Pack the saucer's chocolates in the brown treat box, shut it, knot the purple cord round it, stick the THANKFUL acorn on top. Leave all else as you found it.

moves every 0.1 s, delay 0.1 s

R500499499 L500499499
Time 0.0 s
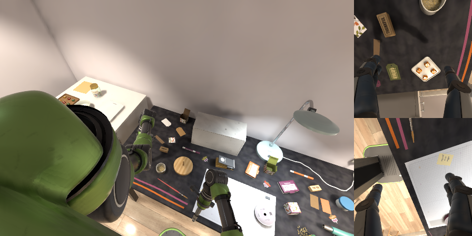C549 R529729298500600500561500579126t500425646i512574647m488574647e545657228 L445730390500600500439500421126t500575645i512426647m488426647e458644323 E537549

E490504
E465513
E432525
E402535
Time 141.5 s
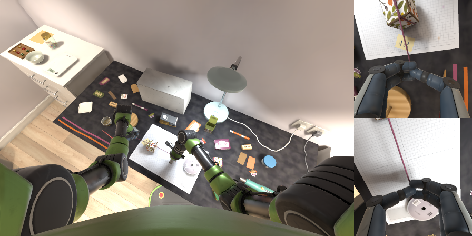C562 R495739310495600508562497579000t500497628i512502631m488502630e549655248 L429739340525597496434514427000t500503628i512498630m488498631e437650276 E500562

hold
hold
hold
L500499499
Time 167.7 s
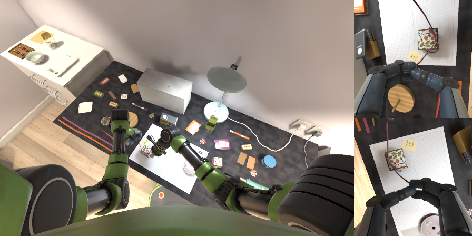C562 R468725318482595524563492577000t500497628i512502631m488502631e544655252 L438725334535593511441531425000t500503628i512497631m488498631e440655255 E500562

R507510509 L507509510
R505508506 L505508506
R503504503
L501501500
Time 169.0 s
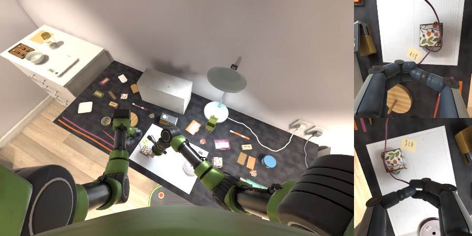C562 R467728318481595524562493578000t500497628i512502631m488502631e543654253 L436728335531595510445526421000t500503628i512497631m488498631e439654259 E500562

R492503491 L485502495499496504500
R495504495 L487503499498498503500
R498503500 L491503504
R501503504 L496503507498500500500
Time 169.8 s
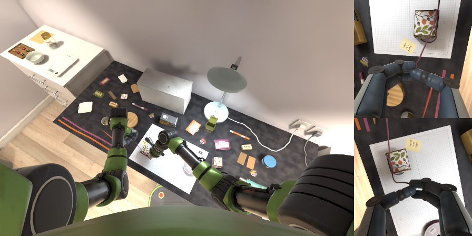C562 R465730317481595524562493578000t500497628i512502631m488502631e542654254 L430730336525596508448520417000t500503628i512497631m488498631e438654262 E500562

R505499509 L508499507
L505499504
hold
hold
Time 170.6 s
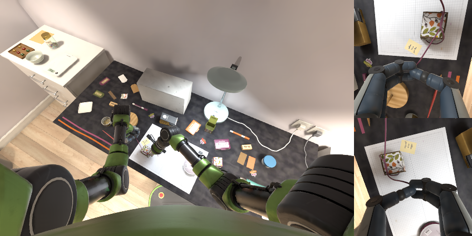C562 R467730320481595524562493578000t500497628i512502631m488502631e541654256 L433729338526596507447520418000t500503628i512497631m488498631e438653265 E500562

R501491489 L495477484506512498500
L496478486507509499500
L498480489507506499500
R501499498 L499483493505503500500
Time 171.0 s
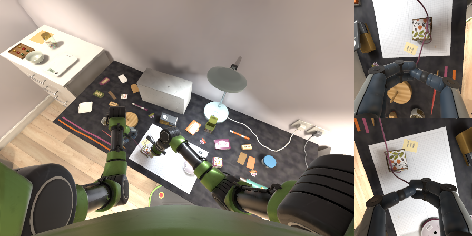C562 R467727318481595524562493578000t500497628i512502631m488502631e543655253 L431722334529595510438527426000t500503628i512497631m488498631e439655257 E500562

L500485496
L500490498
L501494499
hold
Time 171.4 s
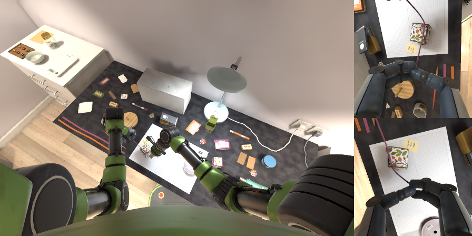C562 R467727317481595524562493578000t500497628i512502631m488502631e543655253 L430717333530595514436530429000t500503628i512497631m488498631e440655252 E500562

hold
hold
hold
R500501498 L504501503502500500500
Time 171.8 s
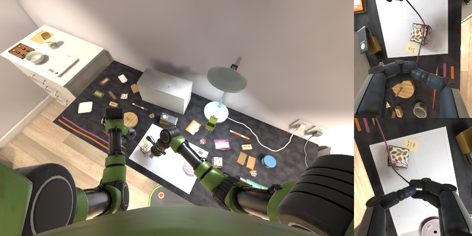C562 R467727317481595524562493578000t500497628i512502631m488502631e543655253 L431717332529595514436530429000t500503628i512497631m488498631e440655252 E500562

R501502496 L507503507504500500500
R501502494 L510505510505499500500
R501502494 L512506511505499500500
L511506511502500500500
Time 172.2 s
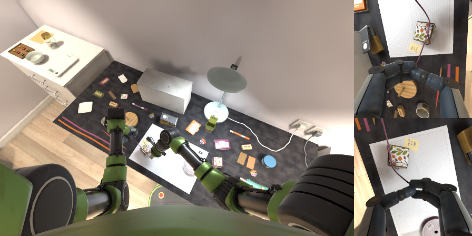C562 R467728316481595524562493578000t500497628i512502631m488502631e544655253 L433718335529594517437533430000t500503628i512497631m488498631e440655252 E500562

L511506511498501500500
L510507511494501500500
L509507510492501500500
L506504507493501500500
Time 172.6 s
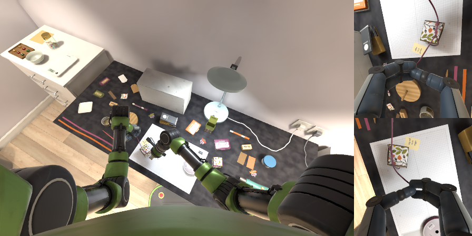C562 R467728316481595524562493578000t500497628i512502631m488502631e544655252 L436721339530594515436531429000t500503628i512497631m488498631e440655256 E500562

hold
hold
L501499499
hold
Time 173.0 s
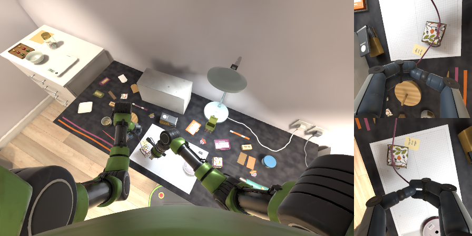C562 R467728316481595524562493578000t500497628i512502631m488502631e544655252 L437722340530595510436527429000t500503628i512497631m488498631e439654261 E500562

hold
R498500495 L494503499
R496500491 L488507498
R494500488 L484510498498500500500
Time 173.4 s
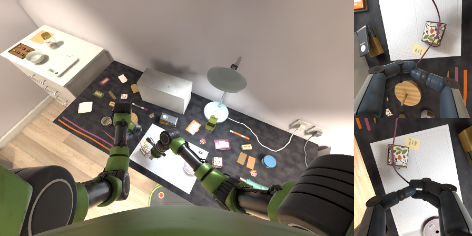C562 R466728315481595524562493578000t500497628i512502631m488502631e544655252 L436722340530595510436527429000t500503628i512497631m488498631e439654262 E500562

R493500487 L484511498496500500500
R492500486 L485511499493501500500
R493501486 L487512500490502500500
R493501487 L488512501488502500500
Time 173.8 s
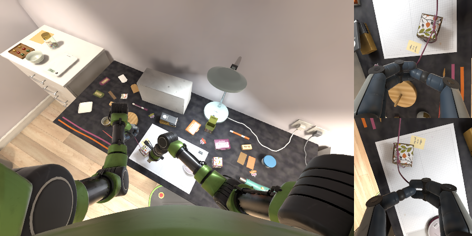C562 R464728311481595524562493578000t500497628i512502631m488502631e544655251 L431726340530595505435524428000t500503628i512497631m488498631e438653265 E500562

R494501488 L490511501487502500500
R496500491 L493507501490501501500
L497503500
hold
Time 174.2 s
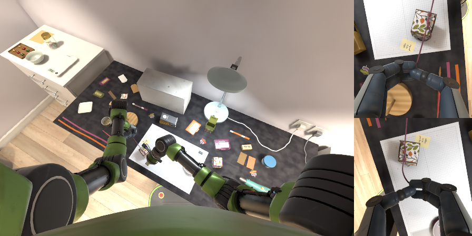C562 R462729307481595524562493578000t500497628i512502631m488502631e545655250 L428730340530595491434514426000t500503628i512497631m488498631e436650275 E500562

hold
L501499499500500500500
hold
R499502497500502500500 L501503501500504501500
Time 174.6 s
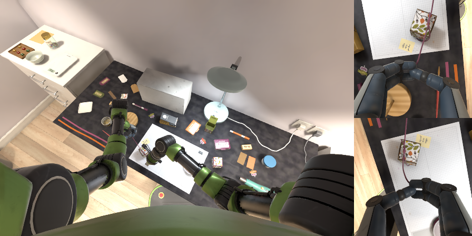C562 R462729307481595524562493578000t500497628i512502631m488502631e545655250 L428730340529595491434513426000t500503628i512497631m488498631e436650276 E500562

R496508493499505500500 L501510503499510502500
R494513489498509500500 L502517505499514504500
R494516487497511500500 L502520505498515504500
R493516486497512500500 L503520505498514504500
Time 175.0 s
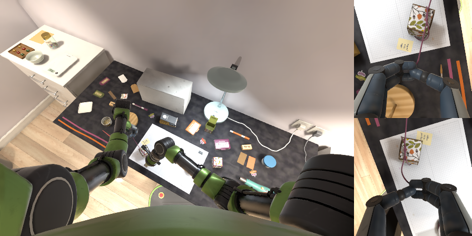C562 R460731305483596524567494574000t500497628i512502631m488502631e545655250 L428733341526596487426511434000t500503628i512497631m488498631e436649279 E500562

R493516486497512499500 L503519504498511503500
R493516486497512499500 L502514503499508502500
R493516486497512499500 L502508502
R495514488498510500500 L501503500500502501500
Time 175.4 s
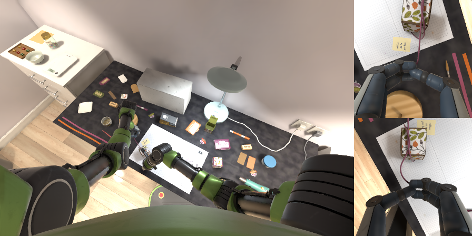C562 R458737301487597523577495564000t500497628i512502631m488502631e544655249 L428740343521596481418507443000t500503628i512497631m488498631e437646286 E500562

hold
R499503496
hold
hold
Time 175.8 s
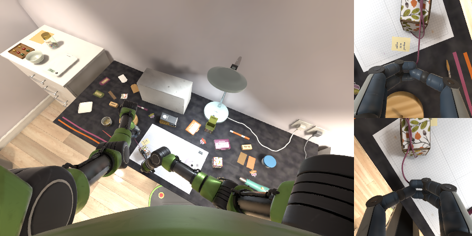C562 R457740299489597522581496558000t500497628i512502631m488502631e543655250 L428740343520596481417506444000t500503628i512497631m488498631e438645287 E500562

hold
R503501497 L500500500
R505502494500499500500 L501501501
R507502492 L501502501
R508502492500498499500 L501502502
R508502492 L501502501
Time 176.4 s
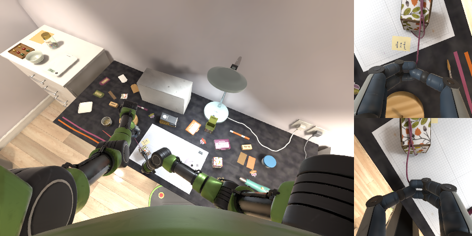C562 R458741297488597522581496559000t500497628i512502631m488502631e544655249 L429741343520596481418506444000t500503628i512497631m488498631e438645288 E500562

R508502492 L501502501
R508503491499499499500 L501502502
R508503491
R506502493500499500500
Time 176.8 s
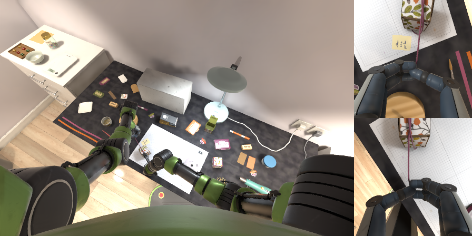C562 R460742295489597522580496560000t500497628i512502631m488502631e546655247 L429742344520596481418506444000t500503628i512497631m488498631e437644290 E500562

R503501496500499500500 L501500500
hold
hold
hold
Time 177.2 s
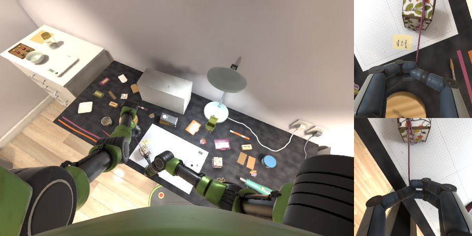C562 R462742294489597521579496561000t500497628i512502631m488502631e547655246 L429742345520596481418506444000t500503628i512497631m488498631e437643291 E500562

R501499499
R503499499 L501499501
R505499498 L501499503
R507499497 L501499505
R507499496 L500499505
